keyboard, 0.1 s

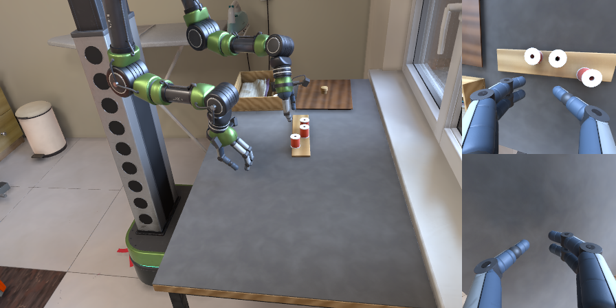R -42 667 941, 40 92 -7, 82 -39 -42, 30, tips 0 -24 145, 12 23 147, -12 23 147. L 142 634 1191, 17 97 18, -18 21 -96, 43, tips 0 31 145, 12 -29 147, -12 -29 146. Base. Camera 729, -6 55 83, 99 11 0

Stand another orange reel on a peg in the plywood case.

L> d1 f6 s16 i2 e1
